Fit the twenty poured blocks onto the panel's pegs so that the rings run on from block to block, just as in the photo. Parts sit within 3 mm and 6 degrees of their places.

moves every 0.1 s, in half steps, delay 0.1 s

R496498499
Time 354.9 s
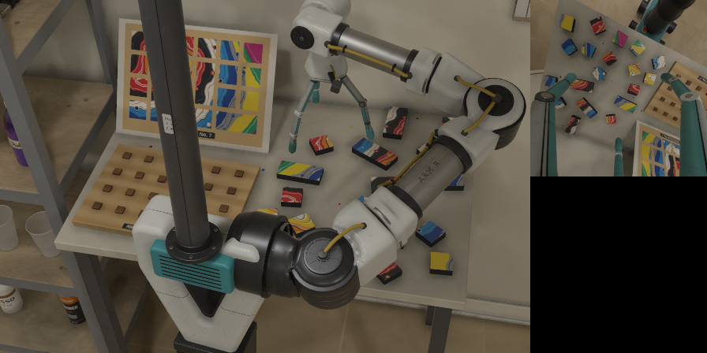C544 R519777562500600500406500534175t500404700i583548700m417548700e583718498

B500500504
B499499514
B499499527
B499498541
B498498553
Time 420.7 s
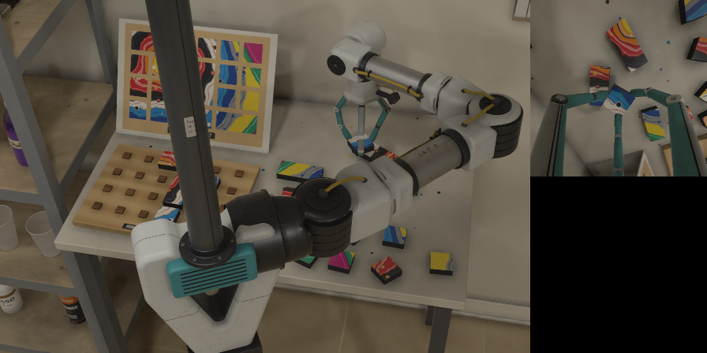C544 R539820596501600501408501462050t500470699i528515699m472515699e592743518

R342498469499522502500i490499498e449464565
R344496468500522500500e442460569
R345496466500522500500e435474571
R344496468500522500500e428480573
R344496468499522502500e419484574
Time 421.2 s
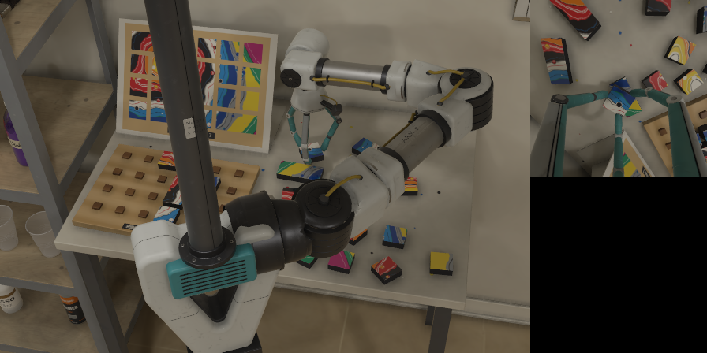C544 R509820590501600500403501475050t500471699i528516699m472516699e581738532

R344498468499524502500e413484573
R344498468499524502500t500501500
R342498467499522502500
R342498467499522502500
R342498469499522502500e387492562
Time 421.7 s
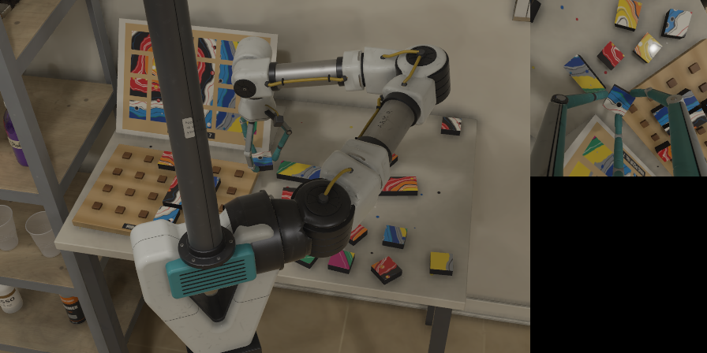C544 R479820585501600500400501491050t500471699i528516699m472516699e564734546

R344498470500522500500e383490556
R344496470502522501500e374492551
R342496467502522501500e372494544
R342498467501522503500m510499498e370500537
R344498468499522502500e362500530
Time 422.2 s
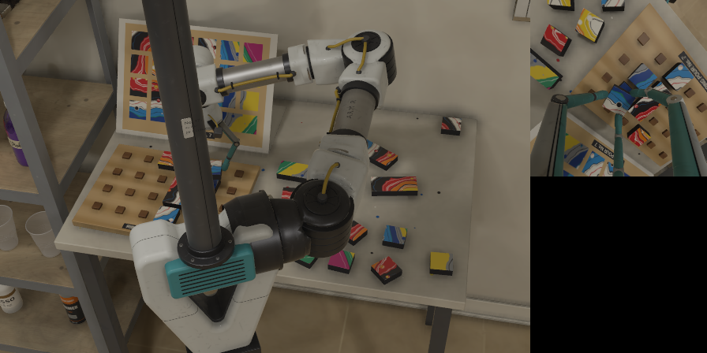C544 R446820579501600500400501507050t500471699i528516699m472516699e534732560

R344498468499522502500e362500522
R344498468500522500500
R342498467502522501500
R342498467502520501500
R344498468501518503500e354510490
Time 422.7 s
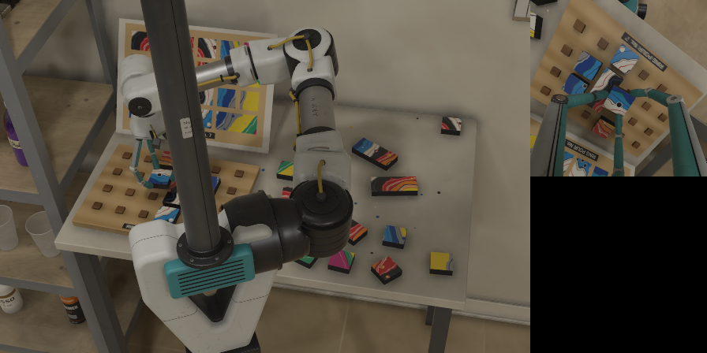C544 R416820574501600500402501521050t500471699i528516699m472516699e506733563

R344498468501514503500e357510480
R348502469501510503500e358512472
R360508471
R382518474502504501500
R418530481
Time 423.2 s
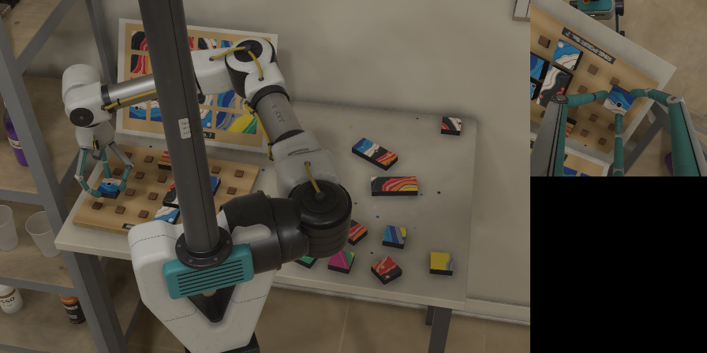C544 R389822569501600500404501528050t500471699i528516699m472516699e479735558

R453536489
R481530494
R494518498
hold
hold
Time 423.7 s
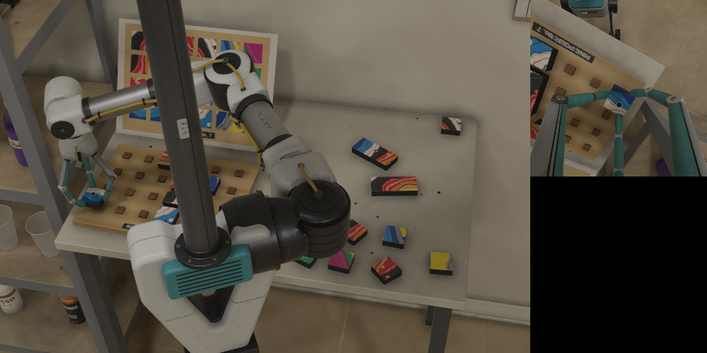C544 R383827568500600500404500529050t500471699i528516699m472516699e473739556

hold
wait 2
R501510498
R501520498
R501524498
R501520498
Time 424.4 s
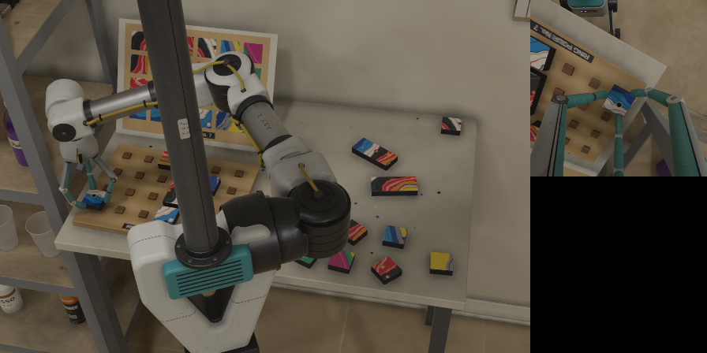C544 R383829568500600500404500529050t500471699i528516699m472516699e473740556

R499516497500498500500
R499514497
hold
R499504497500500500500
hold
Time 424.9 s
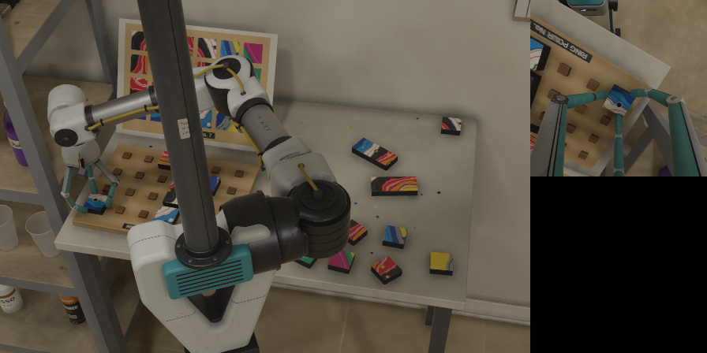C544 R383832568500600500404500528050t500471699i528516699m472516699e473742556

hold
Rt500501500i495499499m505499499
Rt500499500i500500501m501500500
Ri501501500m499500500
Rt500498500i501501500m499501500
Rt500498500i501501499m498501500
Rt500498500m499501500
R499486497t500494500i504503500m496503500
R499464497t500488500i509505500m491505500e501474498
R511444497t500486500i510506500m490506500e511466504
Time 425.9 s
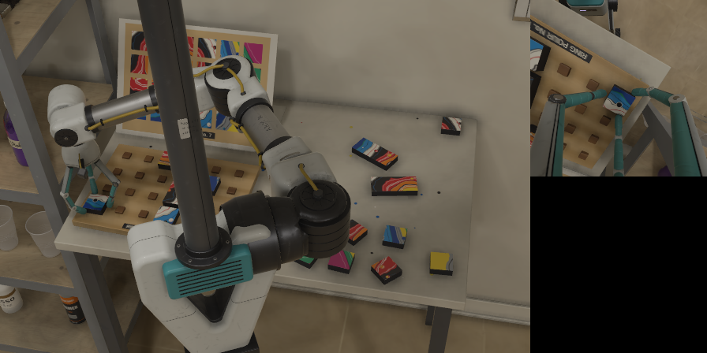C544 R383831568500600500404500528061t500465699i533518699m467519699e473742556

R534434500500502500500e534458511
R567442501500506500500e567462522
R601456506500510500500e602468529
R628472506500516500500e625470530
R643484507500522500500
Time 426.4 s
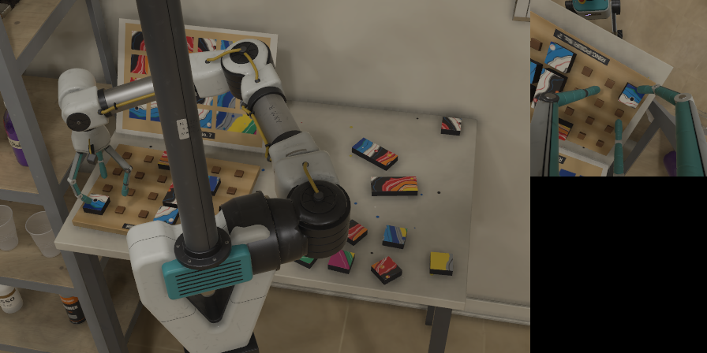C544 R396821569500600501405500532082t500453699i541523699m459524699e487734560

R650492505498528499500
R652496506498534499500
R652498506498536499500e644490503
R650498505499538497500e643488494
R650498505499540497500e643492486
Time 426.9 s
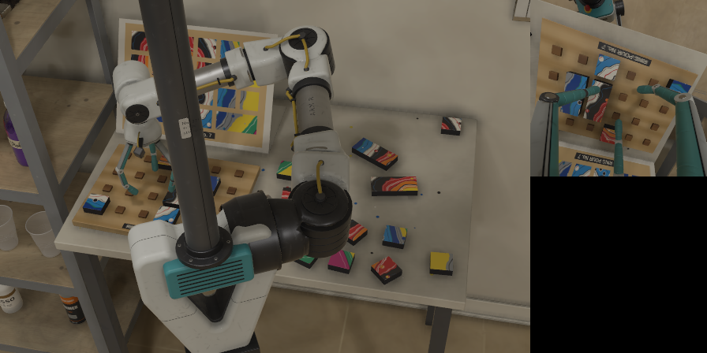C544 R425820570499600501414499551082t500453699i541523699m459524699e516731562

R650498505499540497500e644494478
R651498507499540497500e647502470
R649498507500540500500e643500461
R650498505500540500500
R650498505501540498500
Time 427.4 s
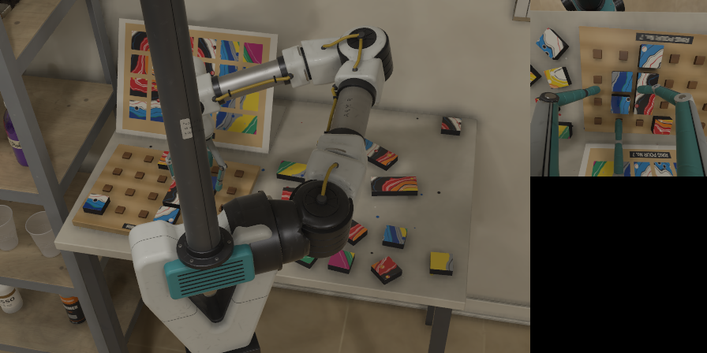C544 R451820572499600500429499570082t500453699i541523699m459524699e538730558

R650498505499540497500
R650498505499540497500
R651498507499540497500e627514420
R651498507500540500500e621518413
R649498507500540500500e615520407
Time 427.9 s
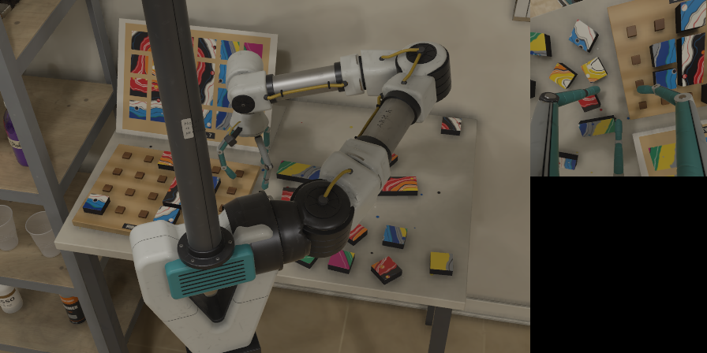C544 R481820574500600500450500587082t500453699i541523699m459524699e564732546

R650498505501540498500e608524403
R650498505501540498500e601528398
R650498505501540498500e591530397
R651498507501540498500
R651498507499540497500
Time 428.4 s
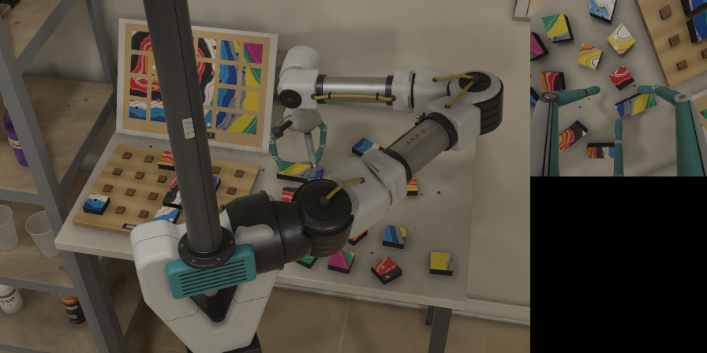C544 R513820576499600500477499597082t500453699i541523699m459524699e588738523

R651498507499538497500
R650498505498534499500
R650498505500530500500
R650500505501524498500
R641508506501518498500
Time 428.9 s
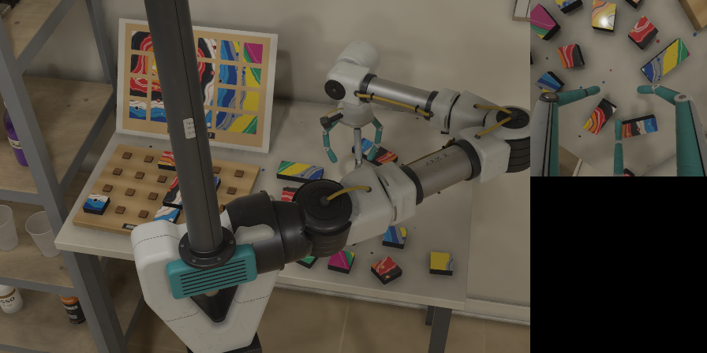C544 R539820577499600500498500600082t500453699i541523699m459524699e597743508

R627522504501512498500
R596536504
R559546500
R528542499
R509528499
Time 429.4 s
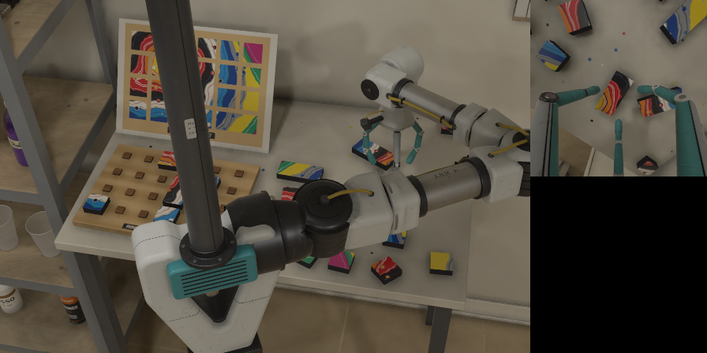C544 R560827578499600500505500600082t500453699i541523699m459524699e602747496

hold
hold
hold
hold
R501516498
R502534501500502500500
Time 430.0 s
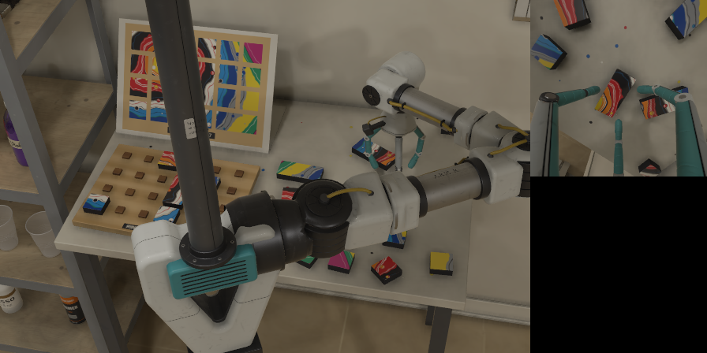C544 R560829578500600500505500600082t500453699i541523699m459524699e602747496

R502544501
R500540500
hold
R499512497
hold
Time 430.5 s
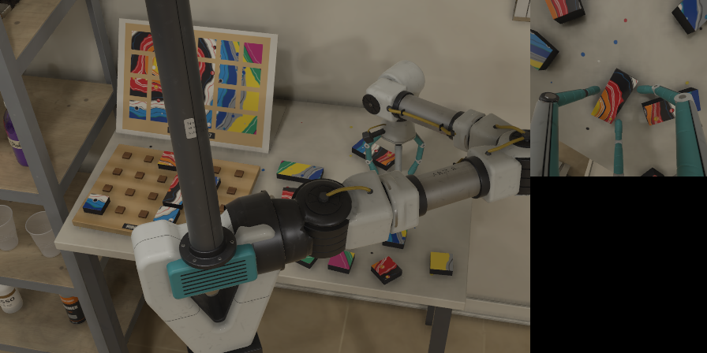C544 R561836579500600500506500600082t500453699i541523699m459524699e602747498

Rt500503500i497499500m502499500
Rt500508500i493496500m507496500
Rt500512500i490494500m510494500
Rt500500501i499499500m501500500
Rt500504500i494497499m506497499
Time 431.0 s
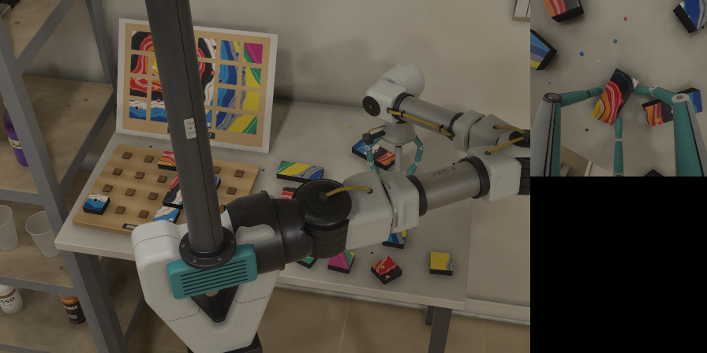C544 R561837579500600500506500600067t500461699i535520699m465520699e602747498

Rt500507499i493495499m507495499
R499492497t500509499i491495499m509494499
R499472497t500509499i493495499
R497448497i496494499m504495499
R484424499i497493499m502495499
